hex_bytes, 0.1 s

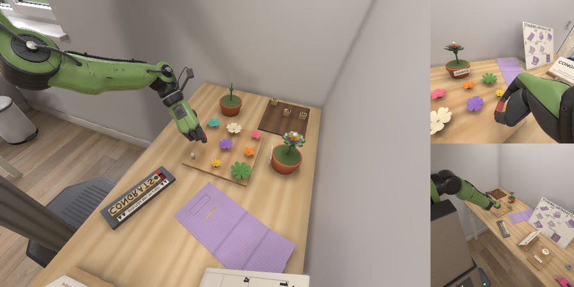R -45 480 471, 38 92 11, 29 -1 -96, 12, tips 15 28 124, 15 65 125, 7 45 65, -10 42 58. Base. Camera 565, 0 74 67, 100 1 0

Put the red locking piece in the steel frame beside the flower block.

7D28667FC7FF81A7C0FFF800800800800800800800800800800800800800800800
